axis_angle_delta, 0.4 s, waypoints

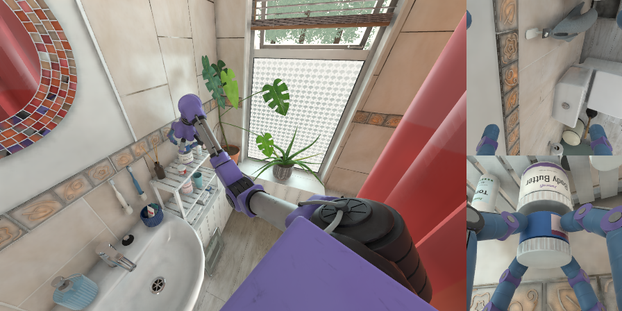R 787 -352 538, 48 3 -88, 58 74 34, 59, tips 0 -39 178, 39 0 178, 1 39 177, -39 -1 178. L 351 371 755, 41 15 -90, -22 -94 -26, 195, tips 0 110 179, 110 0 179, 0 -110 179, -110 0 179. Head -43 35. Camera 84 -60 971, 60 -55 -58, -68 -73 0

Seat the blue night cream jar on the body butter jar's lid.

right position: 0.1 0.1 -1.0; rotation: -0.05 1.00 0.04 0.4; gripper: 4.4; thumb: 0.0 0.9 -0.3; index: -1.4 -0.4 -0.5; middle: -0.4 -1.0 -0.3; ring: 1.2 0.2 -0.4
left position: 0.0 0.0 0.0
